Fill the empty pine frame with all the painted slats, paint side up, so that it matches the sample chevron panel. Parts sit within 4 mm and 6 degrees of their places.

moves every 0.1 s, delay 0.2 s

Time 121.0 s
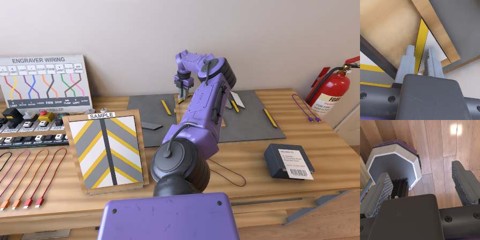C545 R586617158500600500507500400094e527510188 L505642436499600500424500565019e527565359 E586545

L465491460500525500539
L457493450500530500500e517479485
L453493446500532500500e514483487
L451494444500533501500
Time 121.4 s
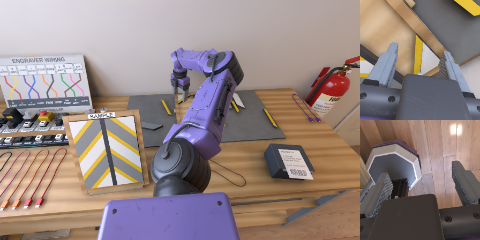C545 R586617158500600500507500400094e527510188 L499638429500600500436500577065e531558355 E586545

L451496444499534501500
L451500444499534500500
L452503444499534500500
L454507447499532500500e493500504
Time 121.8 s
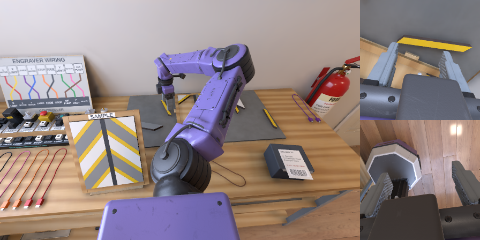C545 R586617158500600500507500400094e527510188 L482636410500600501470499595065e535552351 E586545

L458508452499529501500e493505506
L468508463499523501500
L478506475499516501500
L488504486
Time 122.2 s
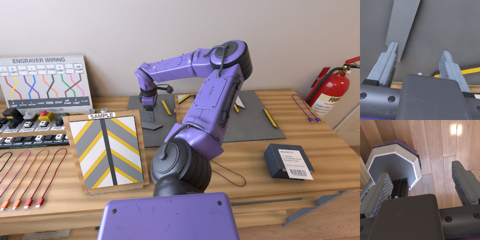C545 R586617158500600500507500400094e527510188 L466638392500600501509499600065e533551352 E586545

hold
L499500498500500500500
L500500500
hold
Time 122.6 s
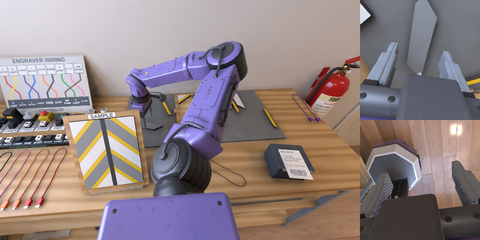C545 R586617158500600500507500400094e527510188 L460639385500600500523500597065e531552353 E586545

L500501500500500500480
L500506500
L500511500
L500514500
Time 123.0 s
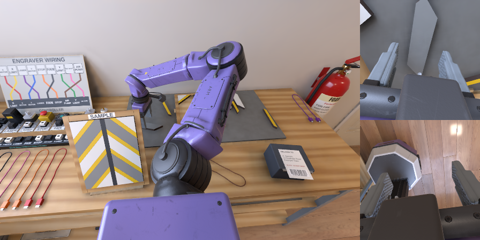C545 R586617158500600500507500400094e527510188 L460639385500600500523500597049e531552353 E586545

L500514500
L500511500
L500508500
hold
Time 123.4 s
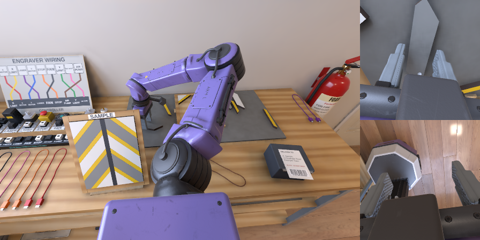C545 R586617158500600500507500400094e527510188 L460644385500600500523500597045e530553354 E586545

L500502500
hold
L500500500500500500486
hold
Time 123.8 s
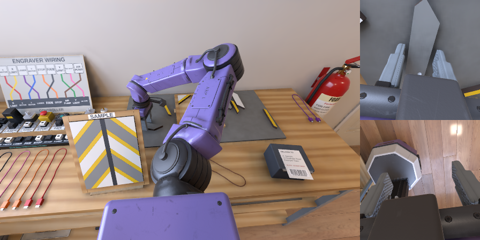C545 R586617158500600500507500400094e527510188 L460646385500600500523500597045e529554355 E586545

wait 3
L500500500500500500497
hold
hold
L500497500
L500493499
L500487499
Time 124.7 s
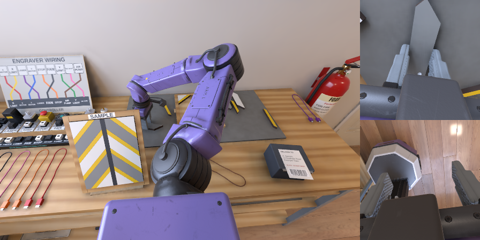C545 R586617158500600500507500400094e527510188 L460646385500600500523500597033e529554355 E586545

L500483500500501500500
L504482503500505500500
L509483508500511500500
L518489517500522500500e511498494
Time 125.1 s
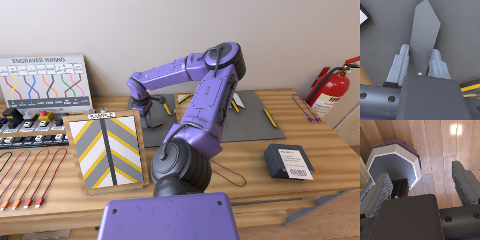C545 R586617158500600500507500400094e527510188 L460641385500600500523500597033e530553354 E586545

L526493525500533500500e512500494
L533495531500540500500e513501493
L537494533500544500500e511500493
L538493534500545499500e511500493
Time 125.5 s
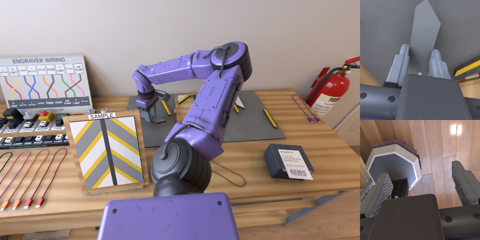C545 R586617158500600500507500400094e527510188 L467638392500600500550500587033e533552352 E586545

L537493534500545500500
L537495534500545500500
L538497534500544500500
L538499534500544500500e502505501
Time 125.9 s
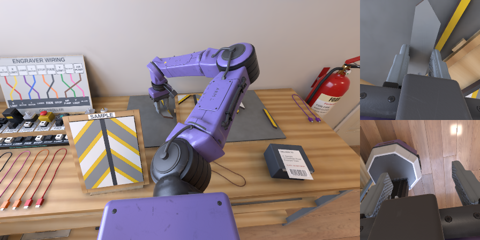C545 R586617158500600500507500400094e527510188 L480635403500600500587500549033e537552349 E586545

L538501534500544499500e501507502
L537503534500545499500e499511505
L537505534500545499500e496510506
L535506533501542500500e495511507
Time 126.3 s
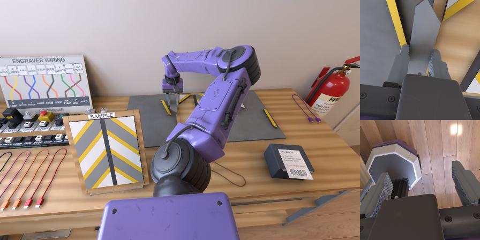C545 R586617158500600500507500400094e527510188 L493635415500600499600500496033e538553349 E586545

L532506530501538500500e494511508
L524505522501529500500
L516504515501520500500
L508503507501510500500
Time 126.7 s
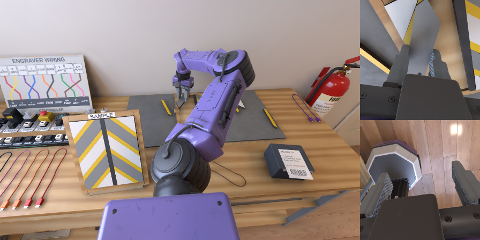C545 R586617158500600500507500400094e527510188 L505637426500600499586500449033e536557352 E586545

hold
L501500501500501499500
L500499500
hold
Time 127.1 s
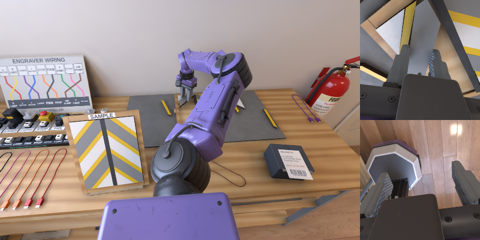C545 R586617158500600500507500400094e527510188 L508639429500600500578500438033e535559353 E586545

L499500499
L499503499
L499507499
L499509499
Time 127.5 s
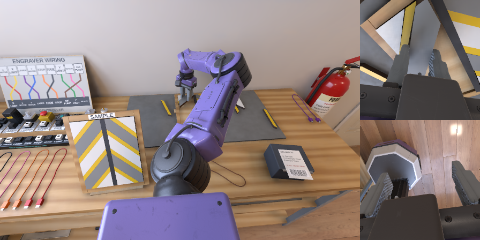C545 R586617158500600500507500400094e527510188 L508639429500600500578500438033e535559353 E586545

L500509499
L500507500
L500505500
L500503501
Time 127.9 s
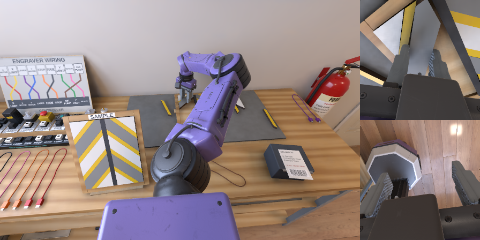C545 R586617158500600500507500400094e527510188 L508642429500600500578499438033e535560354 E586545

L501502502
L501503502
L501504501
L499504502500502500500
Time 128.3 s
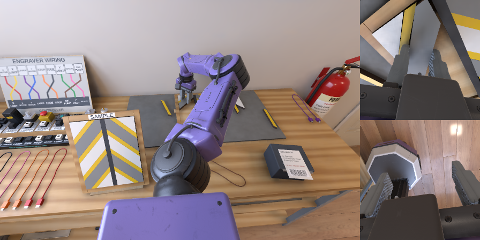C545 R586617158500600500507500400094e527510188 L508643429500600500578500438033e534561354 E586545

L499502503500504500500
L498500503
hold
hold
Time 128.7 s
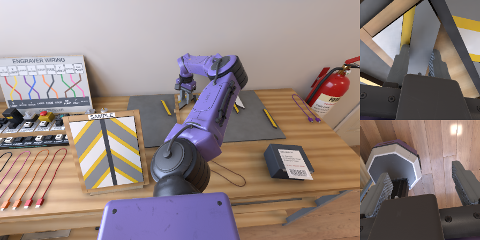C545 R586617158500600500507500400094e527510188 L508644430500600500577499436033e534562355 E586545

hold
hold
L500500501500501501507
hold
hold
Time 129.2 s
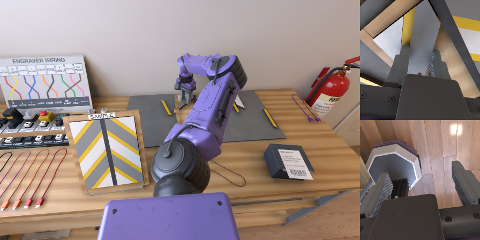C545 R586617158500600500507500400094e527510188 L508644430501600500576499435033e533562355 E586545

hold
L500497499
L500492499
L498487499500497499500
L495485498500493499500
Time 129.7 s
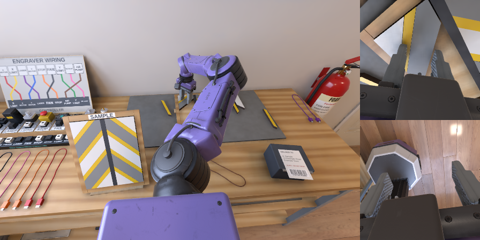C545 R586617158500600500507500400094e527510188 L508644430500600500576500434040e533562355 E586545

L488486495500485500504
L479489491500475500500e502494496
L472491488500466500500e501495497
L467492485500461500500
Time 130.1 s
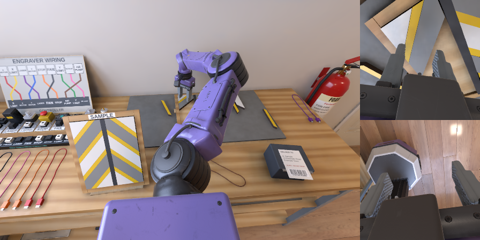C545 R586617158500600500507500400094e527510188 L506639429500600500582500443044e533559355 E586545

L465494484500459500500
L463497484500459500500
L464502484500460500500
L466507485499463500500e492503505
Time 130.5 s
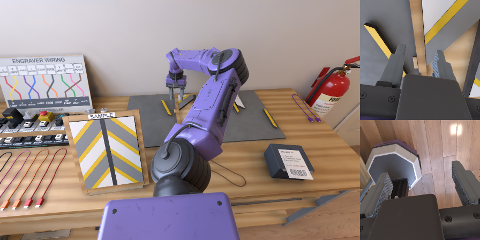C545 R586617158500600500507500400094e527510188 L494636425500600500599500486044e533557354 E586545

L472509488499469500500e494506505
L480508492500477501500
L489505496500486501500
L495503498
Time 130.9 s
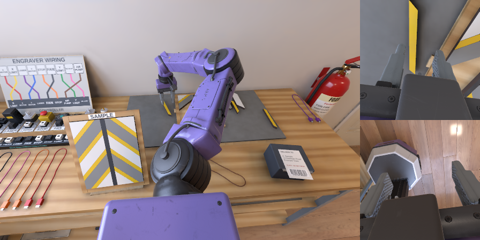C545 R586617158500600500507500400094e527510188 L483638420501600500596499529044e530557355 E586545

L498501498500498500500
hold
hold
hold
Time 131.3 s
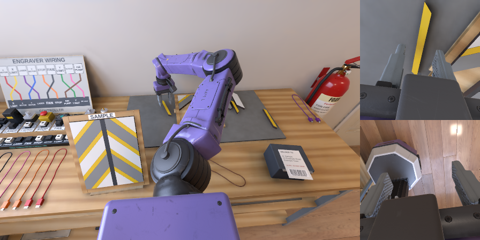C545 R586617158500600500507500400094e527510188 L481640419500600500593500537044e530558356 E586545

L500505500500500500480
L500511500
L500515500
L501514500
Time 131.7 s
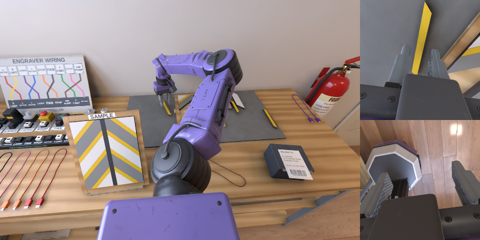C545 R586617158500600500507500400094e527510188 L481640419500600500593500537024e530558356 E586545

L500511500
L500508499
hold
L500502500
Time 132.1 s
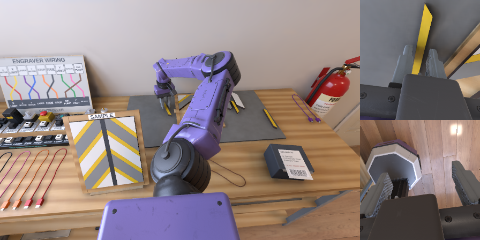C545 R586617158500600500507500400094e527510188 L481645419500600500593500537024e529560357 E586545

hold
L500500500500500500486
hold
hold
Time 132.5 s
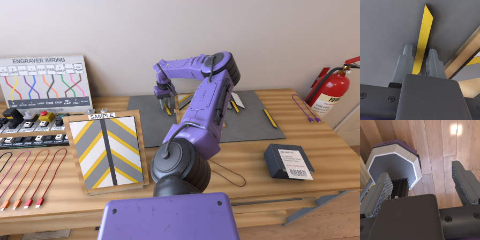C545 R586617158500600500507500400094e527510188 L481646419500600500593500537024e529560357 E586545

L500500500
hold
L500500500500500500497
L500500500500500500507
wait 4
L500496500
L500492500
L500487500
L500483499500501500500
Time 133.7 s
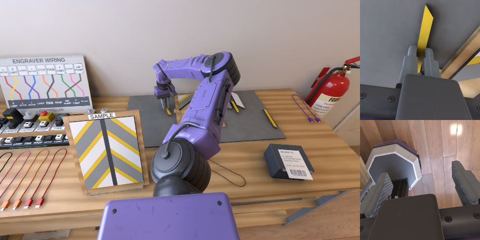C545 R586617158500600500507500400094e527510188 L481646419500600500593500537012e529560357 E586545

L504482500500504500500
L508483500500510500500
L517487502500520500500
L526490503500529500500e513496492
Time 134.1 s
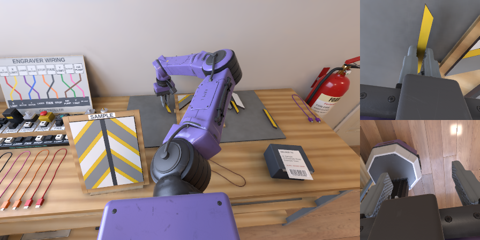C545 R586617158500600500507500400094e527510188 L481641419500600500593500536012e530558356 E586545

L534491504500536500500e516497490
L538492504500539500500e517498490
L539495504500540500500
L539499504500540500500
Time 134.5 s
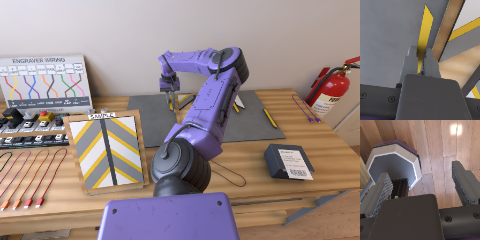C545 R586617158500600500507500400094e527510188 L489636420500600500600500507012e534556353 E586545

L537504504500538500500
L533507504500535500500
L525508503500527500500e508505497
L516507502500518500500e506506498
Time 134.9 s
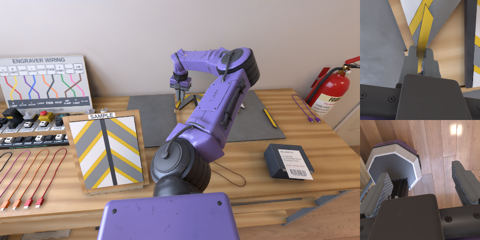C545 R586617158500600500507500400094e527510188 L503636421500600500591500459012e539555350 E586545

L507504501500509500500
hold
L501500500
hold
